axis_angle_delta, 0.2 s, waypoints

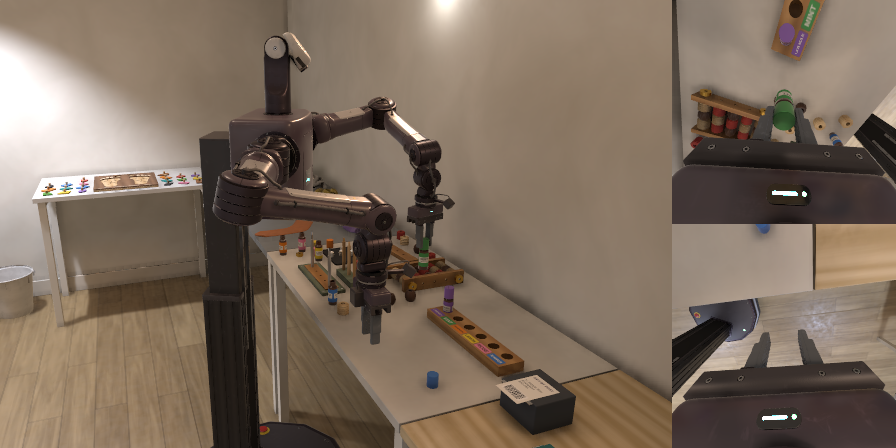R 336 -391 190, 0 0 -100, 43 -90 0, 40. L 471 156 220, 0 0 -100, -73 -69 0, 28. Base. Camera 388 -1547 809, -11 95 -30, 99 11 0

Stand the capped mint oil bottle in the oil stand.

right position: 0.0 0.0 0.0; rotation: -0.96 -0.26 0.03 0.1
left position: 0.0 0.0 0.0; rotation: -0.68 -0.71 0.17 0.1; gripper: 0.1
base: 1.2 -2.8 -6.7
